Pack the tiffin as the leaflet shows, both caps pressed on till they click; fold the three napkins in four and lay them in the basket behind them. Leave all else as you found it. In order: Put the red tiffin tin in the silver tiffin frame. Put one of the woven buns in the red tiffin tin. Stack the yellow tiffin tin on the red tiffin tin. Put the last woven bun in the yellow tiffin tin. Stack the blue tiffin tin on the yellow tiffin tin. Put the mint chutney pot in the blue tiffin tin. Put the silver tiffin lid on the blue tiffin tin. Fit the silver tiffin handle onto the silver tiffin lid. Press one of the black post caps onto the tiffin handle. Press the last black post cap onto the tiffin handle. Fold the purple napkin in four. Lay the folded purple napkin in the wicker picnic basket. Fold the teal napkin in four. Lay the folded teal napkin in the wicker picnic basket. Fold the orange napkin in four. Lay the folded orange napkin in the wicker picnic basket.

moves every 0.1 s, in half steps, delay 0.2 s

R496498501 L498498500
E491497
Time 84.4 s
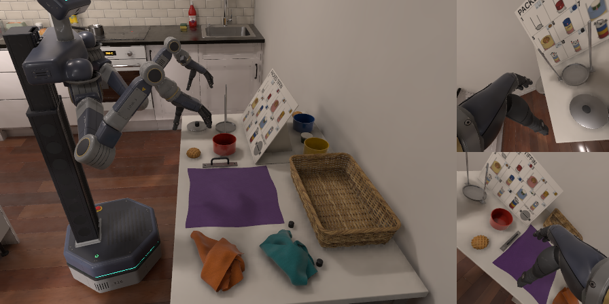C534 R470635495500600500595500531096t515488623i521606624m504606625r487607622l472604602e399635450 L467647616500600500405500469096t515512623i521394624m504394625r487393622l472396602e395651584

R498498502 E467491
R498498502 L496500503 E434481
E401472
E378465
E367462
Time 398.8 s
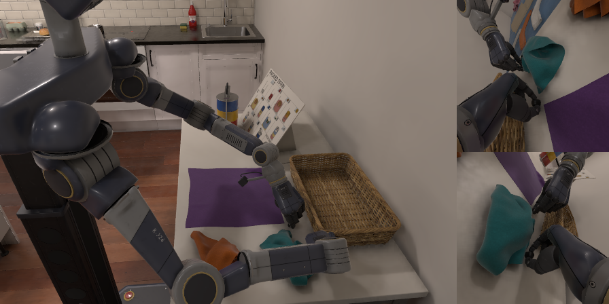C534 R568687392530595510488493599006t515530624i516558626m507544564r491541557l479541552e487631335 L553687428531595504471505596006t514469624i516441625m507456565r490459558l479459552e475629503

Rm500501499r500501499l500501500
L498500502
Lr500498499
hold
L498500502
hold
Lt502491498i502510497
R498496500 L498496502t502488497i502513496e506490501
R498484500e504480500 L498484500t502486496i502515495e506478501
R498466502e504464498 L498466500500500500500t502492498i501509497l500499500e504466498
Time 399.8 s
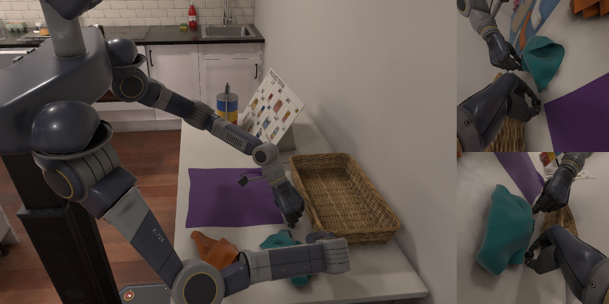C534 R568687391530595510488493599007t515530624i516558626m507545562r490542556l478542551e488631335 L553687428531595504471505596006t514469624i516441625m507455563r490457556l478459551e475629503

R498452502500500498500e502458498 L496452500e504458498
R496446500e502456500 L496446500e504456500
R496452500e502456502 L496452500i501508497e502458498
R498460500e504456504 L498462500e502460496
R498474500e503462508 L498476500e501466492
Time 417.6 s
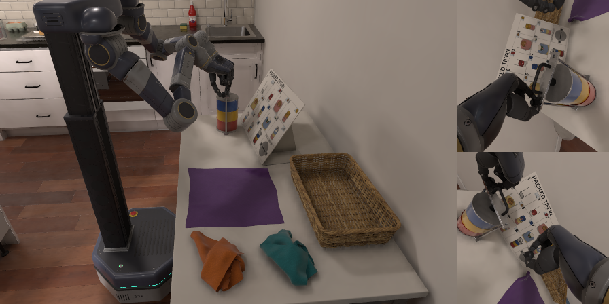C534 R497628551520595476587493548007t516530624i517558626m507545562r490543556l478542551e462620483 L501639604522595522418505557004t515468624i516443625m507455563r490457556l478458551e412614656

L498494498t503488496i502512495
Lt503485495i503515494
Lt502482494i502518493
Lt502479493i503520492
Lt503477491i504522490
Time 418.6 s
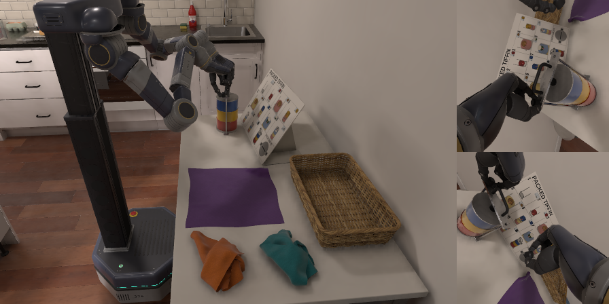C534 R497628551520595476587493548007t516530624i517558626m507545562r490543556l478542551e462620483 L501639604521595522418505557004t516468624i516443625m507455563r490457556l478458551e412614656

Lt501493498i501506498
Lt500501500i500499500
Lt501502500i500498500
Lt501503500i500497500
Lt501504500i500496500
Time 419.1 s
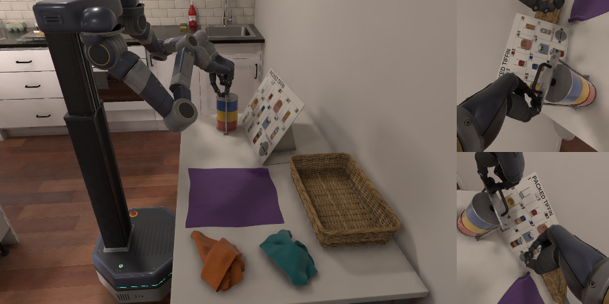C534 R497628551520595476587493548007t516530624i517558626m507545562r490543556l478542551e462620483 L501639604522595522418505557007t515470625i516441626m507455563r490457556l478458551e412614656

Lt500507500i499490500m500501505r500502504l500502503
Lt499505500i499492500m500501504r500501504l501503505
Lt499502500m500501508r500502507l501502506
Lt499499500r500501504
Lm500499504r500500503l500500504
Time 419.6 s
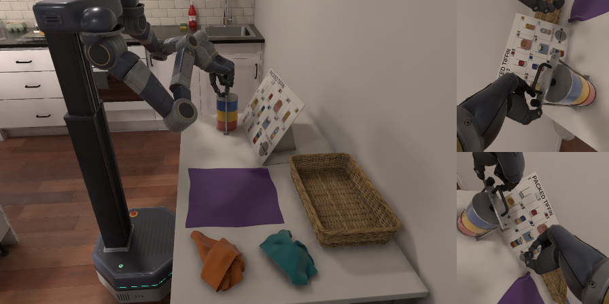C534 R497628551520595476587493548007t516530624i517558626m507545562r490543556l478542551e462620483 L501639604522595522418505557018t516477624i515432625m507456567r490458559l478460554e412614656

Lm500500502r500500502l500500502
Lm500500502r500501503
Lr500500502l501500501
Lm499500502r500500502
Lr500500501
L498492500
L498486500i500499500
L498474502
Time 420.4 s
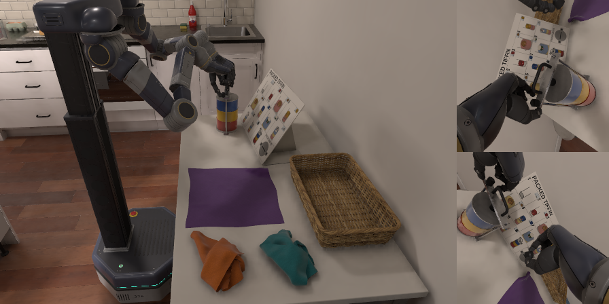C534 R497628551520595476587493548007t516530624i517558626m507545562r490543556l478542551e462620483 L501639604522595522418505557017t515476624i515431626m506457574r490459566l479461559e412614656

L499464506t500502500i500498500
L499460516498504500500
L496462526498508502500t500502500i500498500
L493472540498510504500
L492484547496514504500t500502500i500498500
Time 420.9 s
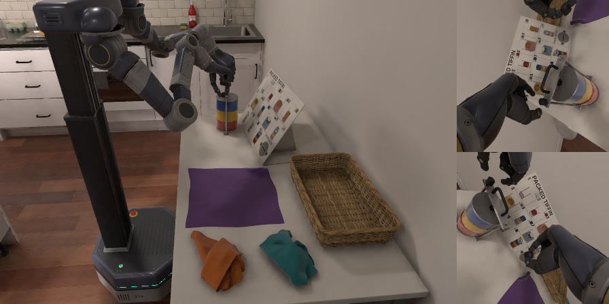C534 R497628551520595476587493548007t516530624i517558626m507545562r490543556l478542551e462620483 L501632606522595522419506558019t515477624i515429626m506457574r490460566l479461559e414610658

L492488551496516504500e470480518
L492490551496516504500t500503500i500498500e473480516
L492490551496514504500
L492490549496514504500t500502500i499498500
L492490543496514504500
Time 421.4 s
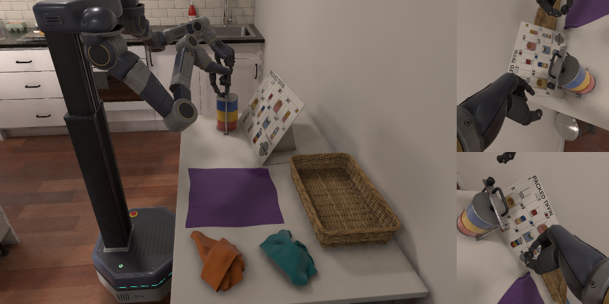C534 R497628551520595476587493548007t516530624i517558626m507545562r490543556l478542551e462620483 L499627619521597516427505568023t515480624i515427626m506457574r490460566l479461559e407605663

L493492538498512504500t500501500i500499500
L496494526498508502500
L497496514498506502500
L497498506
hold
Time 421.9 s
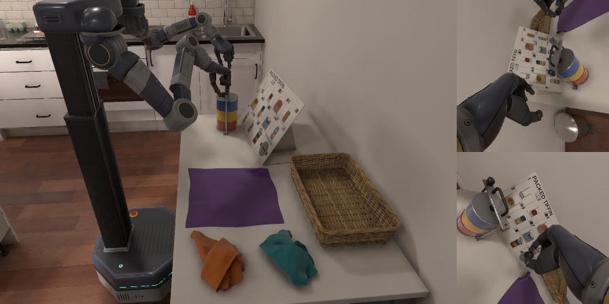C534 R497628551520595476587493548007t516530624i517558626m507545562r490543556l478542551e462620483 L498625630520598510435506576026t515482624i515425626m506457574r490460566l479461559e403603664

hold
hold
R498498502t501511497i501489496
R497500506t501512497
R499500514
R500500522
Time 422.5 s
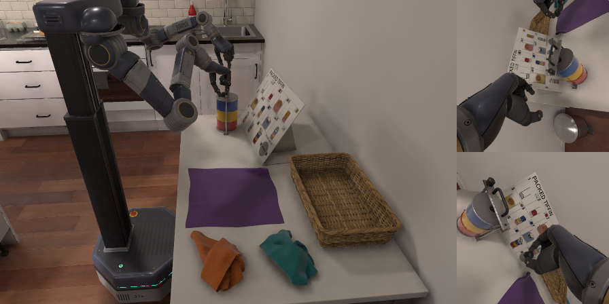C534 R497628552520595476587493548006t516530624i516558626m507545562r490543556l478542551e462620483 L498625631519598509436506576026t515482624i515425626m506457574r490460566l479461559e404603664

R502500528
R501500532
R501498532
R501500532
R501500532
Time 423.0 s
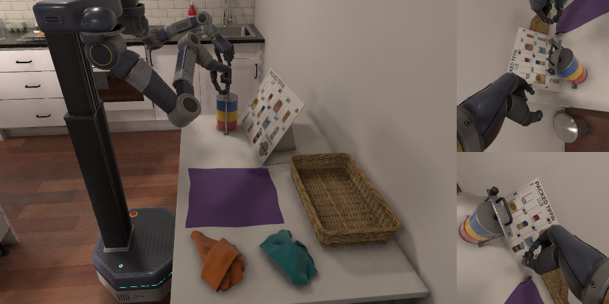C534 R498628559520595476587494548006t516530624i516558625m507545562r490543556l478542551e464618489 L498625631519598509436506576026t515482624i515425626m506457574r490460566l479461559e404603664

R501500532
R499500532
R499500532
R501504530
R502510526
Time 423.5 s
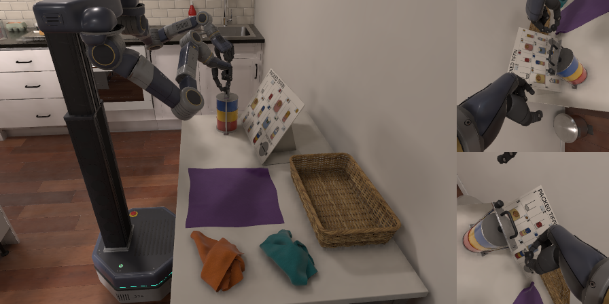C534 R499629569520595476587494548006t516530624i516558625m507545562r490543556l478542551e466615497 L498625631519598509436506576026t515482624i515425626m506457574r490460566l479461559e404603664

R498518518e501496508
R497520508
R498516502
R498510500
hold
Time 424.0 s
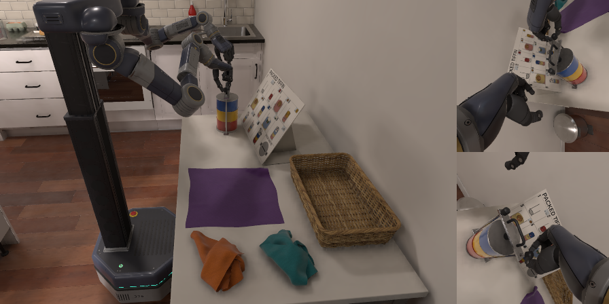C534 R499633575520595476587494548006t516530624i516558625m507545562r490543556l478542551e467614501 L498625631519598509436506576026t515482624i515425626m506457574r490460566l479461559e404603664

Rt500512497
R498500498
hold
hold
hold
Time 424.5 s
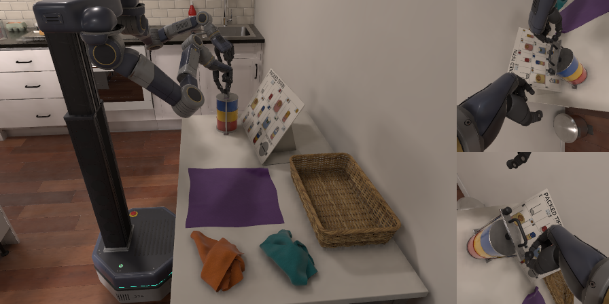C534 R499634575520595476587493548006t515530624i516558626m507545562r490543556l478542551e466615501 L498625631519598509436506576026t515482624i515425626m506457574r490460566l479461559e404603664

hold
R498498496
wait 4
R498500498
R498502498
R498504498
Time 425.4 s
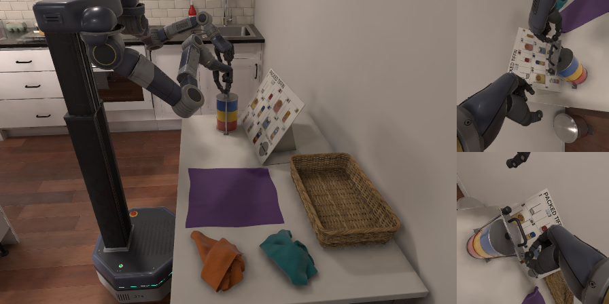C534 R500634575520595476587493548006t515530624i516558626m507545562r490543556l478542551e466615501 L498625631519598509436506576026t515482624i515425626m506457574r490460566l479461559e404603664

hold
R496502498
R496502498
R498502498
R498502498
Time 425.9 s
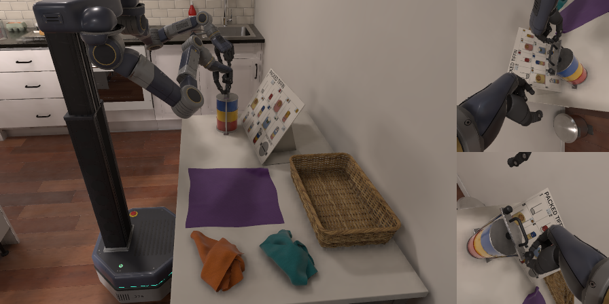C534 R499635575520595476587494548006t515530624i516558626m507545562r490543556l478542551e466615500 L498625631519598509436506576026t515482624i515425626m506457574r490460566l479461559e404603664

R498502498
R498502498
R498502498
R498504496
hold
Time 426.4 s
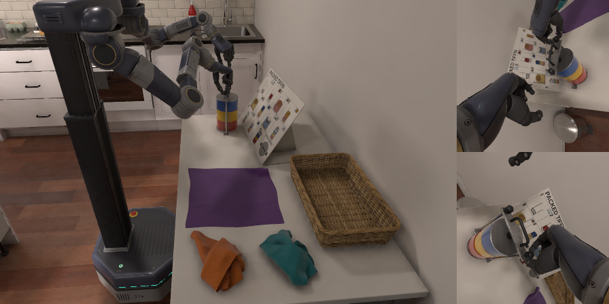C534 R499636575520595476587493548006t515530624i516558626m507545562r490543556l478542551e466616500 L498625631519598509436506576026t515482624i515425626m506457574r490460566l479461559e404603664

R496502498
R496504498
hold
R498504496t501513496i502485495
R498502498t501511497i502488496
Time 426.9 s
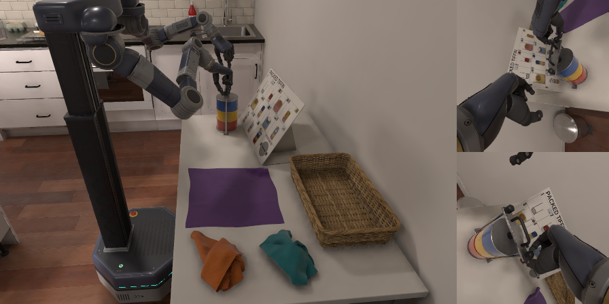C534 R499637575520595476587493548006t515531624i516559626m507545562r490543556l478542551e465616500 L498625631519598509436506576026t515482624i515425626m506457574r490460566l479461559e404603664

R498502498
R496502498
R496502496
R498502498t501512496i502486495
R498502498t501514495i503484494
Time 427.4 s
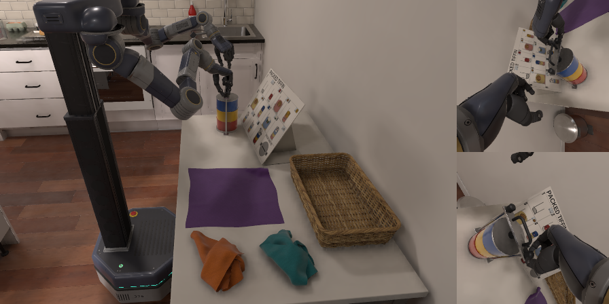C534 R499638575520595476587493548006t515531624i516559626m507545562r490543556l478542551e465617500 L498625631519598509436506576026t515482624i515425626m506457574r490460566l479461559e404603664

R496502496t502517495i504481493
R496504496t502519493i504479491
R498506498t503521493i503477490
Rt504523491i501474488
R496506498t506523491
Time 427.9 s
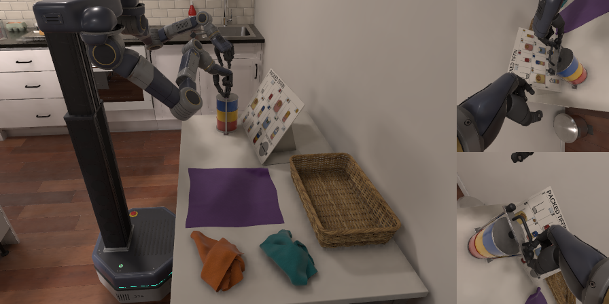C534 R500638575521595476587493548004t513532623i519558626m507545562r490543556l478542551e465617500 L498625631519598509436506576026t515482624i515425626m506457574r490460566l479461559e404603664

L498498498
Rt507523492
R498500498
hold
hold
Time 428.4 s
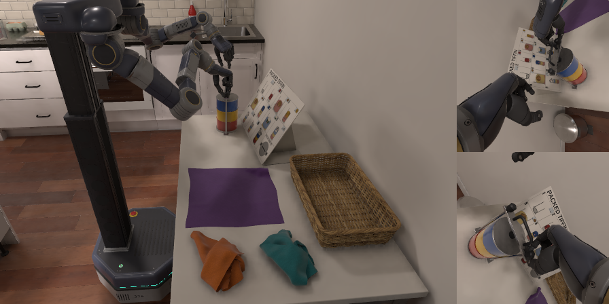C534 R500638575521595476587493548004t512532623i518558626m507545562r490543556l478542551e465617500 L498625631519598509436506576026t515482624i515425626m506457574r490460566l479461559e404603664

Rt508524491i502476489
hold
hold
hold
R496508498
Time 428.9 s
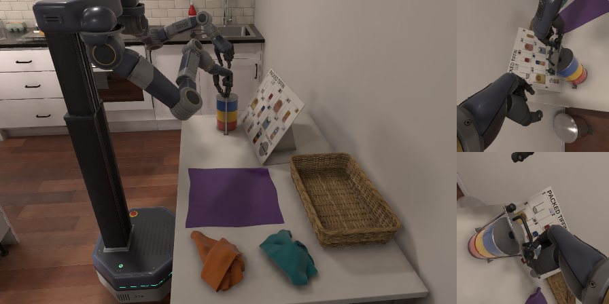C534 R500638575521595476587493548005t514532624i517558625m507545562r490543556l478542551e465617500 L498625631519598509436506576026t515482624i515425626m506457574r490460566l479461559e404603664

R496512498
R496514498
R496514496
R496514496
R496516498
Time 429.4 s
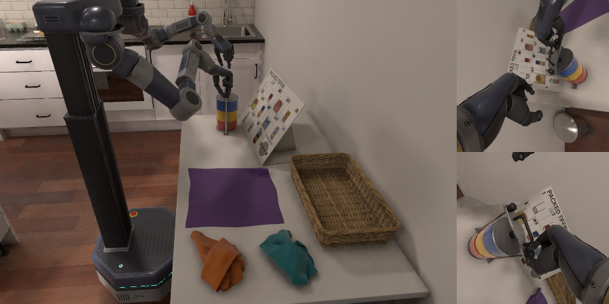C534 R500639575521595477587493548004t514532624i517558625m507545562r490543556l478542551e464617500 L498625631519598509436506576026t515482624i515425626m506457574r490460566l479461559e404603664

hold
R496516496
R496518496
hold
Rt503523491i504475488
R496516496
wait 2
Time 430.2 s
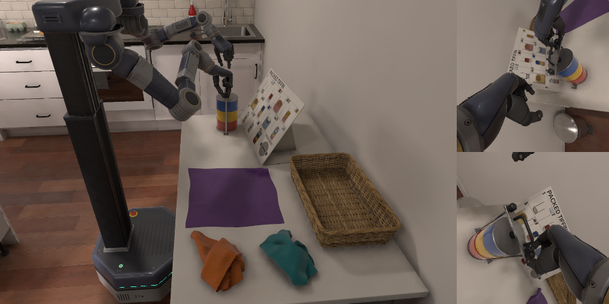C534 R500639575522595477587492548004t514532624i516558625m507545562r490543556l478542551e464618499 L498625631519598509436506576026t515482624i515425626m506457574r490460566l479461559e404603664

R498504498500500502500
R496508496
R496508496
R494504496498500502500
R496502496
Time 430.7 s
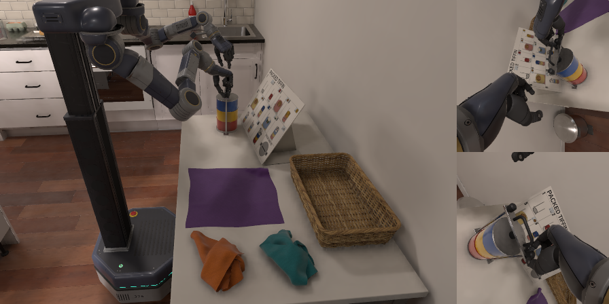C534 R500639575521595477587492548005t513531623i517557625m507545562r490543556l478542551e464618499 L498625631519598509436506576026t515482624i515425626m506457574r490460566l479461559e404603664

R496500496
R496496496
R496494496
R496494498
hold
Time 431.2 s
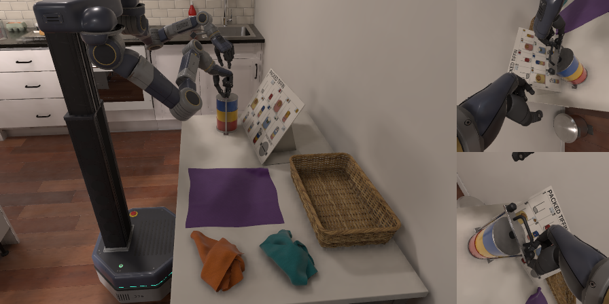C534 R500639575520595476587493548005t513531623i517557625m507545562r490543556l478542551e464617500 L498625631519598509436506576026t515482624i515425626m506457574r490460566l479461559e404603664

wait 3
R496498498t505525491i503476489
R496500498t504519494i502482493
Rt501506499i500494498
Rt500499500i500501500
Rt500498500i500502500
Rt500497500i500503500
Rt500496500i500503500
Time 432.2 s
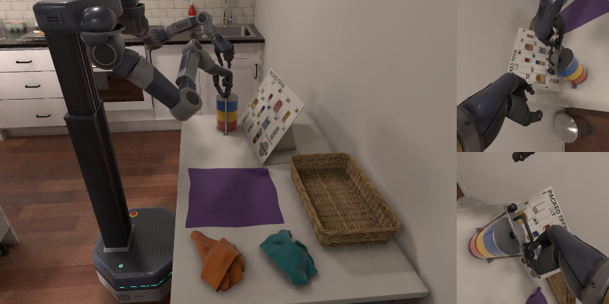C534 R499639575521595476587493548007t513530624i517559626m507545562r490543556l478542551e464617500 L498625631519598509436506576026t515482624i515425626m506457574r490460566l479461559e403603664

Rt501494500i499509499m500499505r500498504l501498503
Rt501497500i499508500m500499506l500499503
Rm500500506r500498507l500499504
Rt501500500m500500506l500499502
Ri499500500m500500505r500500504l501498504
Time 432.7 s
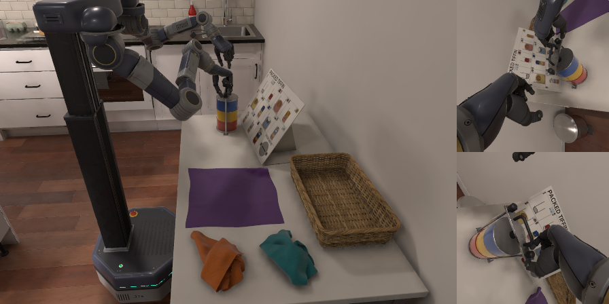C534 R499639575520595476587493548017t514524624i516567625m507544566r490541559l478541553e464617500 L498625631519598509436506576026t515482624i515425626m506457574r490460566l479461559e404603664

Rm500499504r500500502
Rm499500502r500500502l500499504
Rm499500502r500500502l500500502
hold
R498498498m500500501
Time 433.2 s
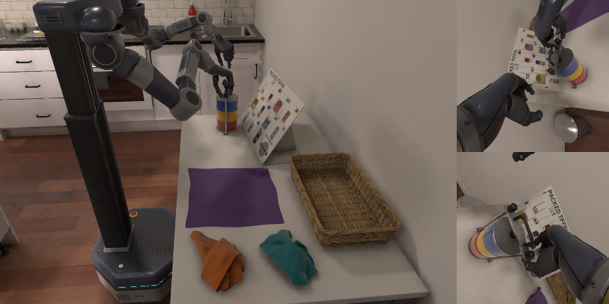C534 R499639575520595476587493548017t515524624i515569625m506544574r490540565l478539559e464617500 L498625631519598509436506576026t515482624i515425626m506457574r490460566l479461559e404603664

R498492496
R499482494t500499501i500501500
R499468494
R499458488t500498500i500502500
R496456474502498502500i500501500
R494460455504496504500i500501500
